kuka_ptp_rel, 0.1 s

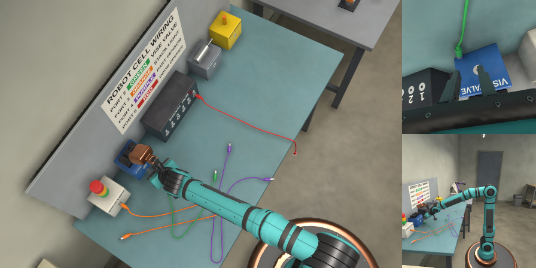R joints 3 -2 117 -20 20 29, 757 -59 887, 70 -15 -70, 25 97 4, 32. Camera 236 185 2381, 26 -28 -92, -87 -48 -10

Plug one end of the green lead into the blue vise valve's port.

PTP_REL {A1 0.00, A2 -0.02, A3 0.01, A4 0.06, A5 0.00, A6 -0.07}
